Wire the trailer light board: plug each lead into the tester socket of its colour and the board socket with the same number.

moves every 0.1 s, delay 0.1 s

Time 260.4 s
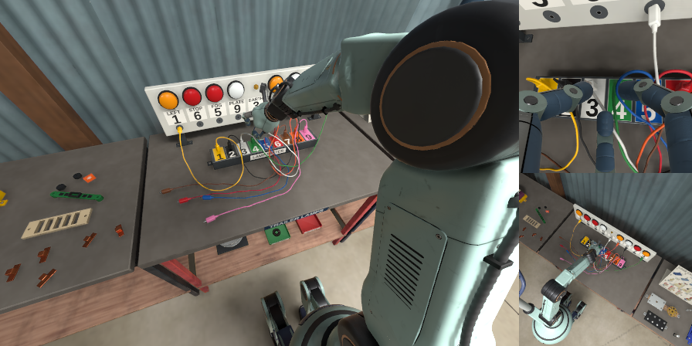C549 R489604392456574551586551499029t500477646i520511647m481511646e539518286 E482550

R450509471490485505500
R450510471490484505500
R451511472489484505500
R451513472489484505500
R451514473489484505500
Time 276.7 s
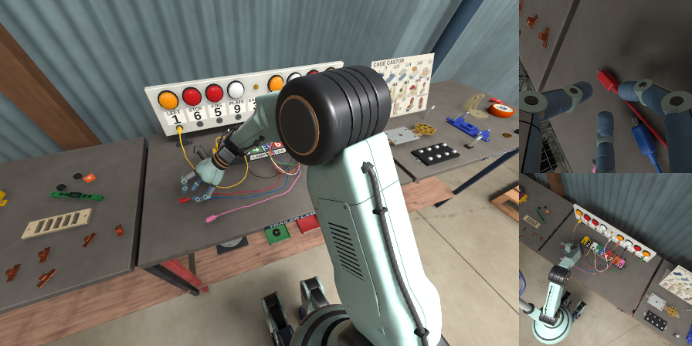C549 R439634340430567474563575522030t500477647i520511646m480511647e521534303 E482550

R486510495
R489509496
R492507498
R495504499
R498502499
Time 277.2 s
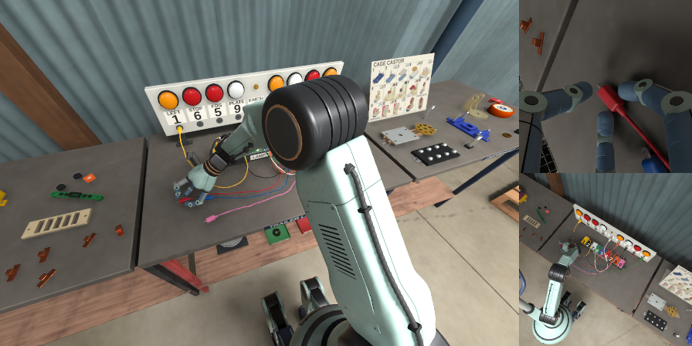C549 R434637339430567474563575522030t500477647i520511646m480511647e517537304 E482550

hold
hold
hold
R500501500t500512500i490494500m510494500
R500502500
R500503500t500503499i497498499m504498498
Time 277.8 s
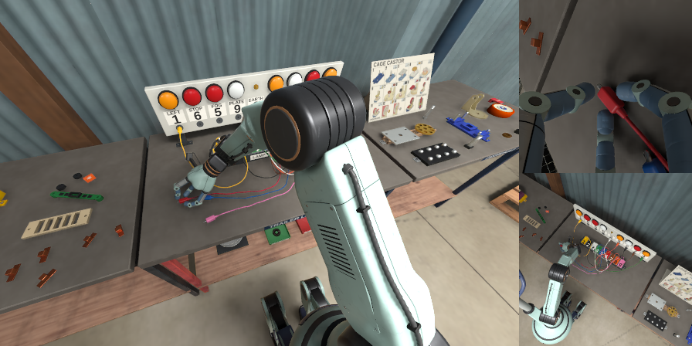C549 R434638339430567474563575522013t500487647i514507647m486507648e517537305 E482550

R500503500t500509495i487493493m514492492
R500503500t500516490i478489485m523488484
R500502500t500522487i471485478m529485478
R500502500i471487478m529487478
Rt500515490
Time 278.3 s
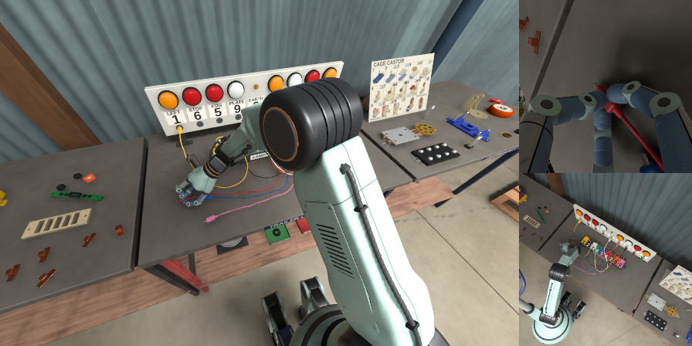C549 R434639339430566474562575522005t500493642i512503645m489503645e516538305 E482550

hold
Ri471489479
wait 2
R501491501501502499500
R503479502503504499500
R505467505505507499500t500514491i470489479m529488478
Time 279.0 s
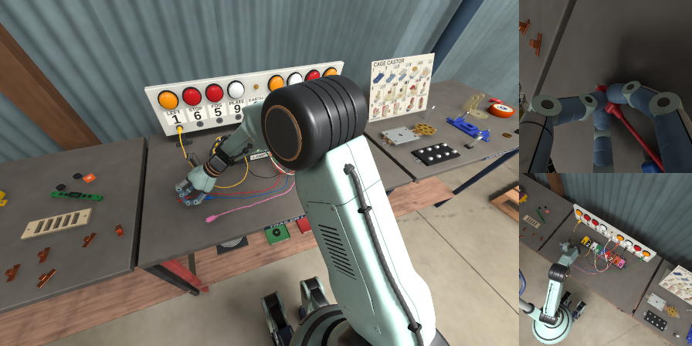C549 R435633339429568479564574522004t500494642i512503645m489503645e518535302 E482550

R506460509508511499500
R506456516512516499500i470490479
R506456522515520500500
R506462526517522500500
R505469529517523499500m530489478
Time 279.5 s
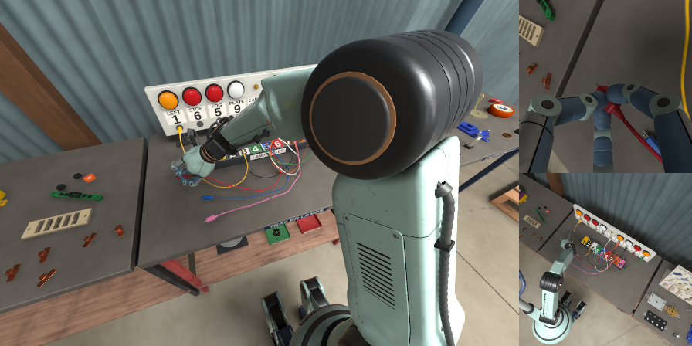C549 R438612352430568521571569517004t500494642i512503645m489503645e528520286 E482550

R504475532517524498500
R502479533516525498500
R503484534515526496500
R503489535514526495500
R502494535513527495500t500513492
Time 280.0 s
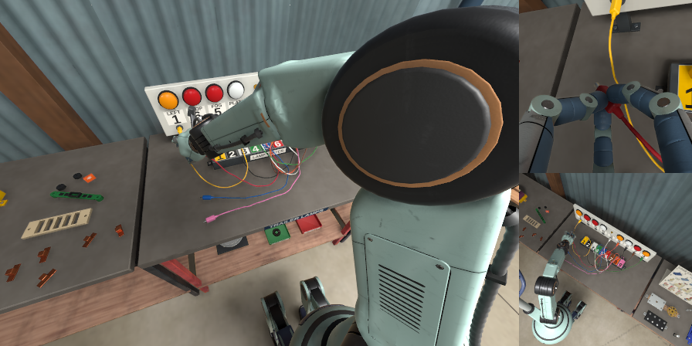C549 R441603369451561562578562502004t500494642i512503645m489503645e526519282 E482550

R501499535511527494500
R500504535510527493500i469491479
R499509535509527493500i469491478
R497513536509526494500m531489477
R495517535507523496500
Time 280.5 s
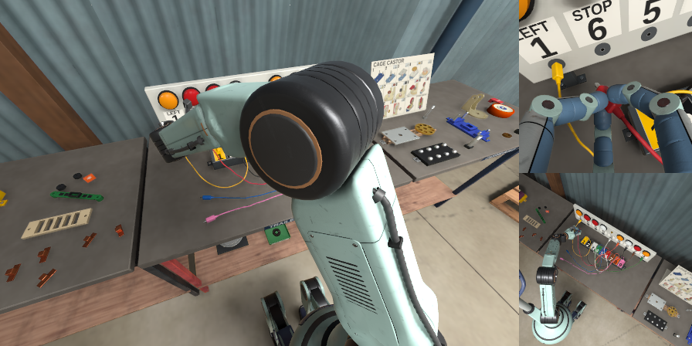C549 R442605391499550587578555470004t500494642i512503645m489503645e508532291 E482550

R495519530505517497500
R495519525504513498500
R495515520503508499500
R495512515503505499500
R497507508
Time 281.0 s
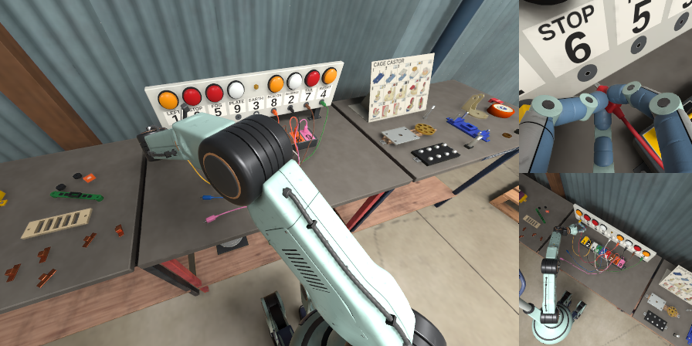C549 R440613402516545588573555459004t500494642i512503645m489503645e495551300 E482550

hold
hold
hold
R499500503499501500500t500512492i468491477
R497500507498501500500m532489476
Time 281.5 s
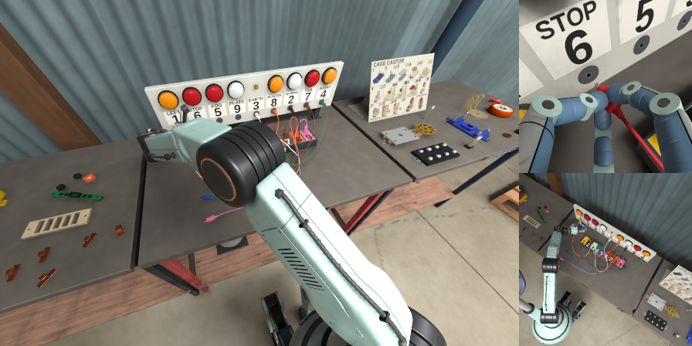C549 R439613403517545588572555458004t500494642i512504645m489503645e494552300 E482550

R496500508497501500500t500512493
R497499507498501499500
R498500506
R498500507
R498500507t500511493
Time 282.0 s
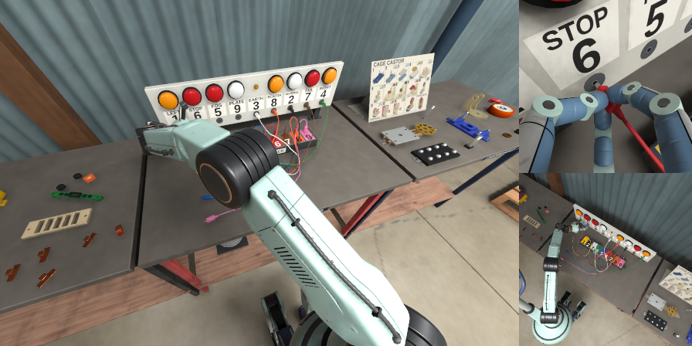C549 R438613407518547586572553456004t500495642i512504645m489504645e492557303 E482550

R498500506i469491478m531490477
R498501508
R498501509
R498501510
R498502510
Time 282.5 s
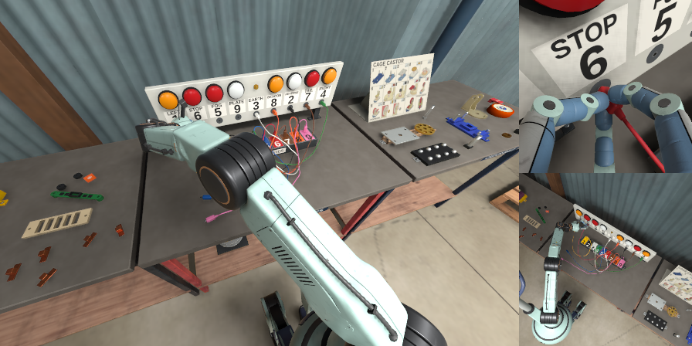C549 R436613409518547586572553456004t500496641i512506645m489505645e491560304 E482550

R498501509t500509495
Rt500512492i472485479m528485479
hold
hold
R500502505
R501502502
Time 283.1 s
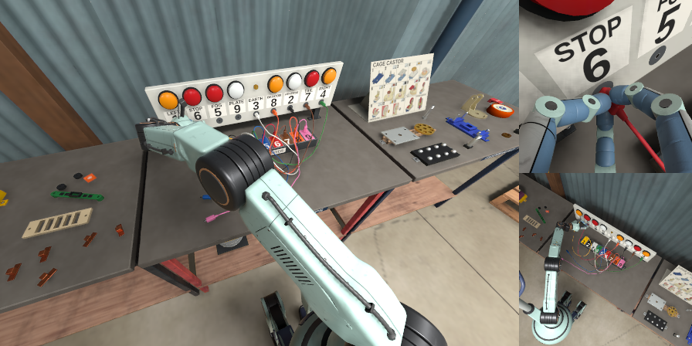C549 R436613409519547586572553456003t500497641i512506645m489506645e490561304 E482550

R502502499
R502501497t500512491
R502501498t500514490m528487479
Ri472488480
hold
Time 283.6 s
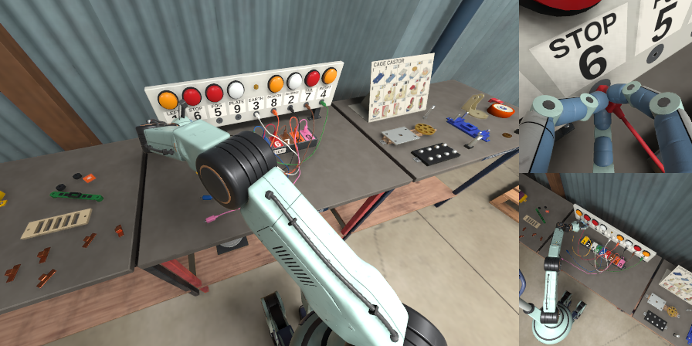C549 R437613408518547587573553456004t500494642i512503645m489503645e492558303 E482550

hold
R501501499t500508495i485494491m515494491
Rt500500499i499500500m501500500
Rt500498500i502501500m498501500
R500499499t500496500i503502500m497502500
R500498498t500491501i506505500m494505500
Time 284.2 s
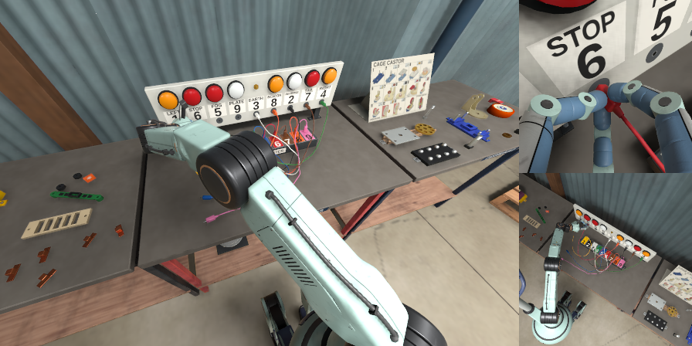C549 R437613408518547587573553456009t500492643i515504645m486503645e492558303 E482550

R499497496499500500500t500488503i506507501m493507501
R498493491499498500500t500490503i504505501m495506501
R498489486499495500500t500494502i501503501
R500483478498491500500t500497501
R502480471497487500500t500498501m500501500
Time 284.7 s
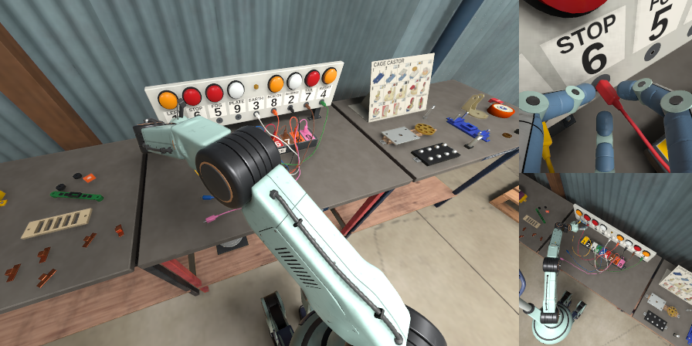C549 R437610403514548587575552459028t500479646i520510646m480511646e495549299 E482550

R508479465495483501500i500501500
R513482462494479503500
R519487461492477504500
R524492460491475506500
R527498459489475507500
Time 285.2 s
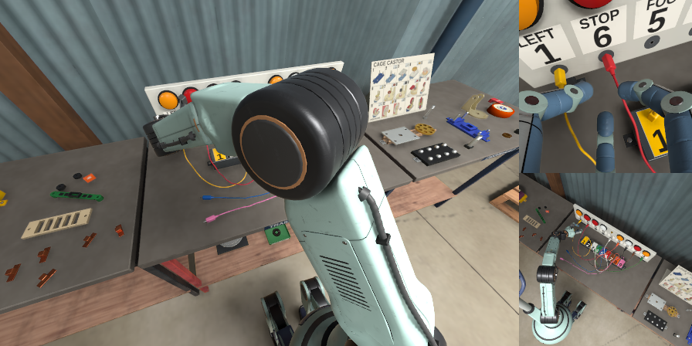C549 R444600381476557579583554487029t500478647i520511646m480511646e519523285 E482550

R529504458487475507500
R529511458486476508500
R528517458485478508500
R528525458482480507500
R526531460480481506500
